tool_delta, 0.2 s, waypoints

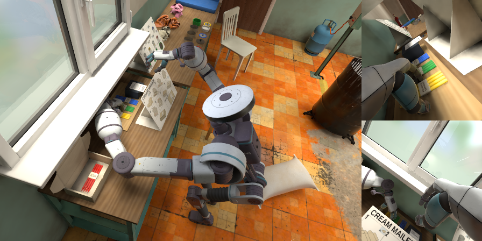R -53 933 1171, -42 91 4, -90 -42 9, 31, tips 22 32 153, 30 84 155, 6 84 155. L -279 1296 1082, 1 100 1, -27 1 -96, 67, tips 21 -14 153, 30 -101 155, 6 -101 155. Base. Camera 1328, 10 77 63, 99 -13 0

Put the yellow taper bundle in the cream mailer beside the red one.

R500500500500500500499t500500500m500500500 L500500501500500500491t500493500i500505500m500505500 B500500500
